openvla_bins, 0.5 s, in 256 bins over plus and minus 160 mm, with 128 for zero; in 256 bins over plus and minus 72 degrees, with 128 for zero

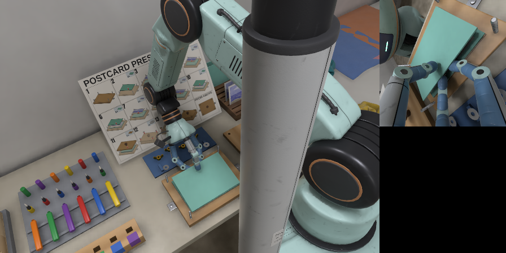R 16 118 870, 42 90 11, -31 3 95, 22, tips 0 -19 147, 17 9 147, -17 9 146. Base. Camera 1559, -8 -66 -75

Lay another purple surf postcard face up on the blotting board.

116 99 124 145 119 134 38 128 128 128 128 128 128 128 128 128 128 128 128
